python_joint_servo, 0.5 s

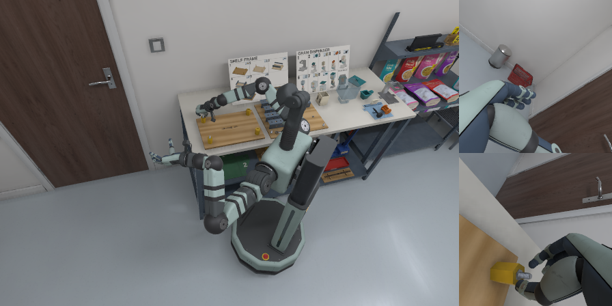R joints 128 5 40 81 43 -2 -43, 640 -103 895, 16 -37 -91, 92 40 -1, 12, tips 13 22 104, 13 57 105, 6 36 61, -8 34 54. L joints 159 83 79 125 85 21 61, 463 396 1181, 93 -38 -5, -34 -88 34, 81, tips 13 10 103, 18 -89 104, 3 -89 105, -11 -90 102. Torso joints 599. Base. Camera -173 888 2081, 33 -55 -77, -83 -56 4
right.servo_j([2.240, 0.080, 0.702, 1.417, 0.747, -0.029, -0.758])
right.gripper.move(0.012)
right.move_thumb(0.013, 0.022, 0.104)
right.move_index(0.013, 0.057, 0.105)
right.move_middle(0.006, 0.036, 0.061)
right.move_ring(-0.008, 0.034, 0.054)
left.servo_j([2.770, 1.441, 1.386, 2.179, 1.482, 0.360, 1.066])
left.gripper.move(0.081)
left.move_thumb(0.013, 0.010, 0.103)
left.move_index(0.018, -0.089, 0.104)
left.move_middle(0.003, -0.089, 0.105)
left.move_ring(-0.011, -0.090, 0.102)
torso.move(0.599)
base.move(0.000, 0.000, 0.000)

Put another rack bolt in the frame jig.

right.servo_j([2.282, 0.094, 0.709, 1.421, 0.755, -0.066, -0.767])
right.gripper.move(0.009)
right.move_thumb(0.013, 0.024, 0.104)
right.move_index(0.013, 0.055, 0.105)
right.move_middle(0.005, 0.036, 0.062)
right.move_ring(-0.008, 0.034, 0.056)
left.servo_j([2.771, 1.441, 1.386, 2.180, 1.484, 0.359, 1.067])
